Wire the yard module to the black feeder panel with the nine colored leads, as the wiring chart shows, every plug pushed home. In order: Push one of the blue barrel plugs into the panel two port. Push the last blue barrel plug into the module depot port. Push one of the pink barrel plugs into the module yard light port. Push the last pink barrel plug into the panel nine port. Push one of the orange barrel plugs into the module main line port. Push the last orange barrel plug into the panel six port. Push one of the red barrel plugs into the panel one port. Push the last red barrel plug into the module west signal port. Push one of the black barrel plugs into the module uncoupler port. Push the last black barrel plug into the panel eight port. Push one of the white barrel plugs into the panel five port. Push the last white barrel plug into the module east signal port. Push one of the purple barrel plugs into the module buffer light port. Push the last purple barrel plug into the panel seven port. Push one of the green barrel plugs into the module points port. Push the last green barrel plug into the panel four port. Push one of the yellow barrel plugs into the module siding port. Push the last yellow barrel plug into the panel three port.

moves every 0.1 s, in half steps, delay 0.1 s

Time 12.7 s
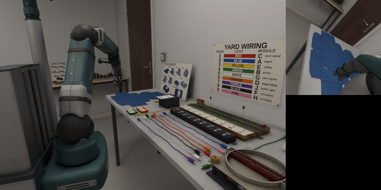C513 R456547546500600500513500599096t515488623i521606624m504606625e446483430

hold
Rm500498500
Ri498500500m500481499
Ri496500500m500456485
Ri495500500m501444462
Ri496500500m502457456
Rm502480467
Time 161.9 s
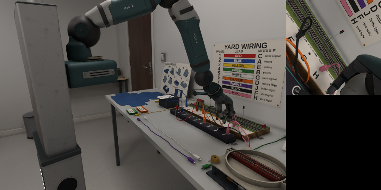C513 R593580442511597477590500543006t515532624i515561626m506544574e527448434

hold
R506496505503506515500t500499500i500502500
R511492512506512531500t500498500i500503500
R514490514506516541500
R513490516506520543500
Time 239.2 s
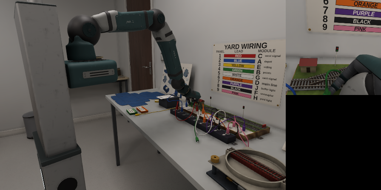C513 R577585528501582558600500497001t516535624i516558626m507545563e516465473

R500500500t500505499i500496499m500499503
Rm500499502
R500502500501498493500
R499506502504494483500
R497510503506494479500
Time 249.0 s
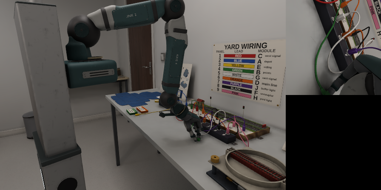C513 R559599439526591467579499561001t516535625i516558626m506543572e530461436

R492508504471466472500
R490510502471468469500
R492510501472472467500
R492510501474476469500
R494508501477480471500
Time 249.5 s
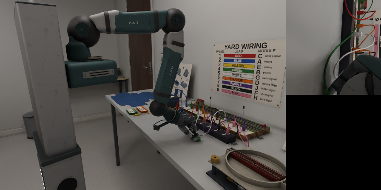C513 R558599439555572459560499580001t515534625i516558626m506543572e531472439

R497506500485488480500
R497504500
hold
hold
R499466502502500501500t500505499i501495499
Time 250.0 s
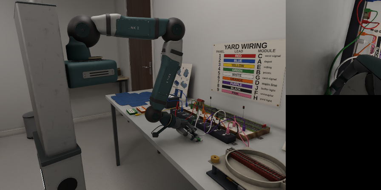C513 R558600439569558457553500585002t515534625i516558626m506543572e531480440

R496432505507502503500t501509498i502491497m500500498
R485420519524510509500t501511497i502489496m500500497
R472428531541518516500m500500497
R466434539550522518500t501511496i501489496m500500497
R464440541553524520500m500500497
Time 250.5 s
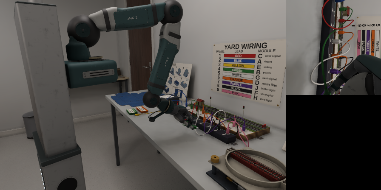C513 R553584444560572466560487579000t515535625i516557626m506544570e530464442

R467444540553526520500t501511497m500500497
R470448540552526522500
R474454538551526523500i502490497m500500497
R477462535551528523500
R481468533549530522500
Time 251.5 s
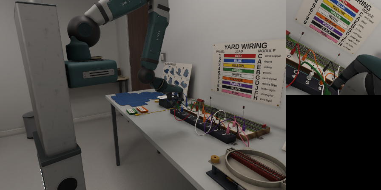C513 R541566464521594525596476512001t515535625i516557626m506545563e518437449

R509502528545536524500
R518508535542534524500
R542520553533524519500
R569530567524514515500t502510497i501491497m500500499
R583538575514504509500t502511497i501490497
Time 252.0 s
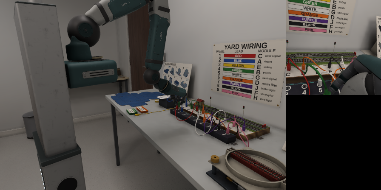C513 R547568475514584553598497480001t515535625i516557626m506545563e517438452

R589538575506498502500i501489496
R584542568500494500500
R574546558
R546550535
R520550514
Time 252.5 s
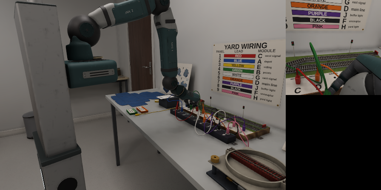C513 R567579493510582556598501481001t515535625i516557626m506545562e519449459

R503534500500500497500
Rt502510497i501492498
Rt502507498i501495499m500500501
R501500498t500506498i501494498m500499503
Rt500506498m500499504
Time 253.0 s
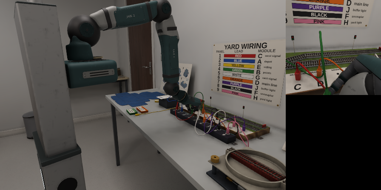C513 R568585494511582557598500481001t515535625i516558626m506545563e521457460

hold
Rm500500502
hold
R500504503501500496500
R502512504504498488500
R500514503
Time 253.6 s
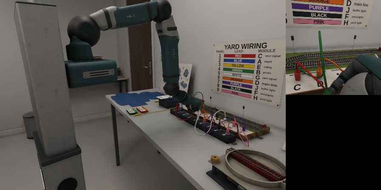C513 R569585494512581557598499482001t515535625i516557626m506544567e522458461

R499512502502500494500
R500508500498498499500
R501506498492496501500
R501504498482490503500m500500501
R501502498475482503500t500508498i501493498
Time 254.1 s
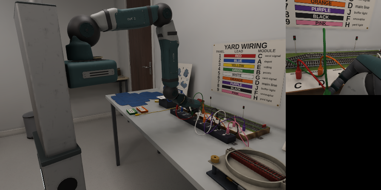C513 R569588494514581557599494484001t515535625i516557626m506544567e522461461

R501500498479484504500
hold
R501502498497498500500t500508498i501492498m500500499
hold
R500502500
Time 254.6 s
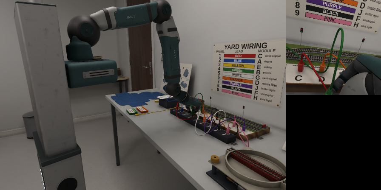C513 R569588494508588546600495494001t516535625i516558626m506544568e522458461

Rt500509497i501490497m500500499
R500504500501500498500t501514496i503486495m500500499
R498504499501498496500t502520493i504480492m500500498
R497506500t502523491i504477490m500501498
R500506500m500501498
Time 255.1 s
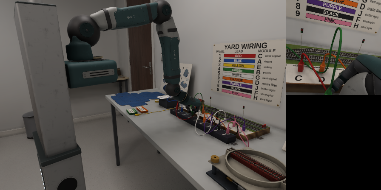C513 R569588494509588547600493494000t516536625i518557626m506544566e522459461

R500508500m500501498
R501510498
R501514498500500500500
R501514498500500497500
R500516500
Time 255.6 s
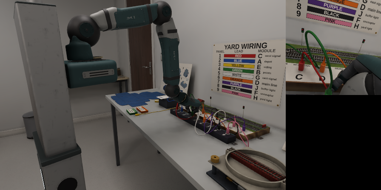C513 R568589494510588547600492495000t515536624i518557626m506545563e522460461

R500518500
R500520500498498499500
R500516500
R498516499
R498516499500500500500
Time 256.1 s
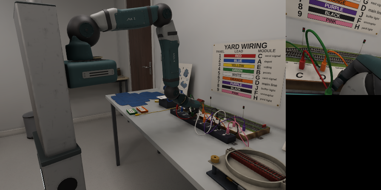C513 R568590494511588547599489496000t516537624i518557626m506545563e522462461

hold
hold
R500506500
R500498500t501515495i501483493m500499502
R498494496t500504498i499494497m500500506
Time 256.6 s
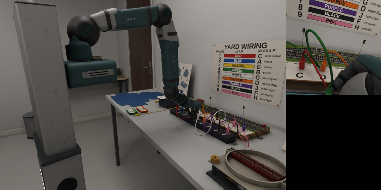C513 R568590494512587547599489496000t516537624i518557626m506545563e522462461

R498484490500502500500t500496500i498503499m500497509
R496456476500504500500t500495500i498504499m500499509
R491426464500506500500t500495500i498504499m500499504
R484404456500506500500m500500502
R475398454498504499500t500499500i499501500m500501501
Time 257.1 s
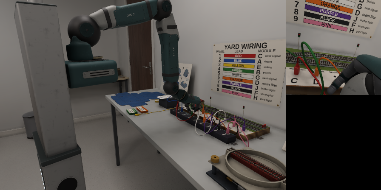C513 R567582489512588546599490494005t515532624i516561625m506543573e521453458

R450404467493496497500
R419422486487484494500i500499500
R396452511482470490500i500499500
R385480533479460488500
R389500544474452484500
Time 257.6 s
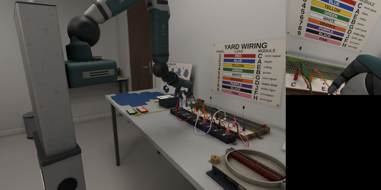C513 R551560483513591540599485504007t515531624i515562625m506544574e511430454

R400510550471448482500
R414520551471446479500
R430526551472446477500
R440528552472448474500
R446528551472448474500
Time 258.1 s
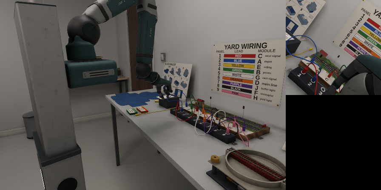C513 R530563492514596524585476547007t515531624i515562625m506544574e504432468

R444528550475448474500
R445528548476448473500
R445530545477448471500
R445530545477448471500
R443530544478450470500
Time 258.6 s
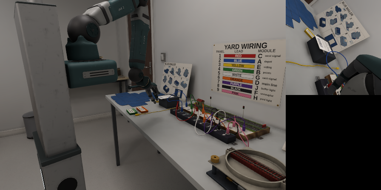C513 R515571505532594510542476587006t515531624i515562625m506544574e497439481

R443532544480450468500
R438536548481448469500
R433542554484448469500
R426548559486448470500
R424552559489450473500
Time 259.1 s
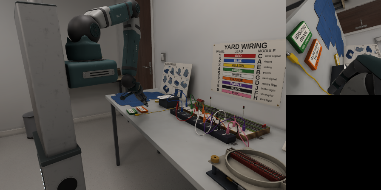C513 R501580517553583514492489599006t515531624i515562625m506544574e486449494

R433544551492460478500
R448532538494472485500
R471518520498484493500
R488506508
R496500502
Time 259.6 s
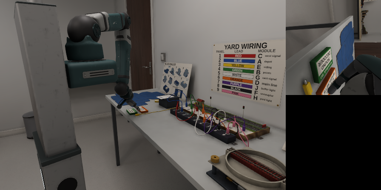C513 R488589528562574526461500592006t515531624i515562625m506544574e474460502

hold
R498504499
R499524502499500502500
R499544502497502503500
R500548500
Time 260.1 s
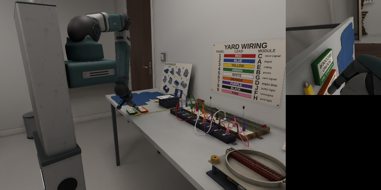C513 R487590529561574527460500592006t515531624i515562625m506544574e474462503

R500538500
R500520500
hold
R500500500
hold
Rt500504500i500496500
hold
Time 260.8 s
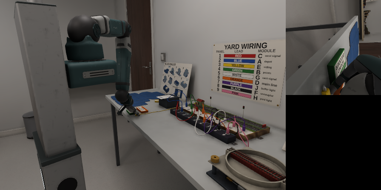C513 R487599529560576525461500592006t515531624i515562625m506544574e474470504

Rt500504500i500496500
Rt500502500i500497500
R500500500500502503500t500500499i500499500
R503500500497510513500i500499499m500500499
R507498498493520525500
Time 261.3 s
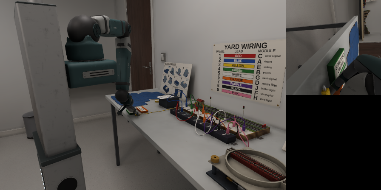C513 R487599529560576525461500592002t515534624i516559626m506544574e474469504

R508498496489528532500t500502500i500498499
R508498496490534538500m500499499
R508498496493538538500
R511498496495540537500
R511500496498542534500t501501500
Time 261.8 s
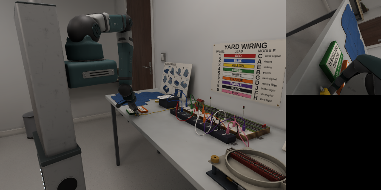C513 R488599528540591506487499599002t515534624i516559625m507543573e477461502

R509500495501542534500
R511500493503544531500
R511500493506544531500
R509502492507544529500
R509502492510544529500
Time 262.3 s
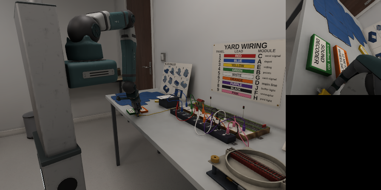C513 R489599526511599498526499597002t515534624i516559625m507543573e480458500

R509502492514544527500
R508502491515544525500
R509502489518544525500
R507502488519544524500
R506502489522542523500
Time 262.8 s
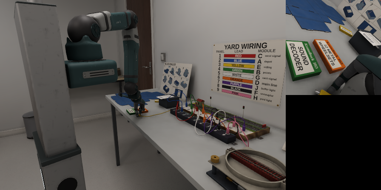C513 R490599525487599511562499579002t515534624i516559625m507543573e484460498

R506504489525540523500
R503504490529540521500
R503506490532538521500
R502506491536536519500
R501508493539532519500
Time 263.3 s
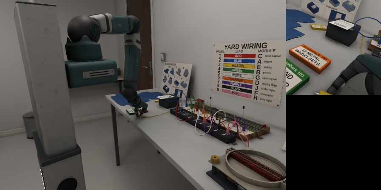C513 R491599523477590537584500554002t515534624i516559625m507543573e487467498

R501508493543530517500
R501510493544526515500
R501510493545522514500
R499508494542518511500
R499506494526510506500
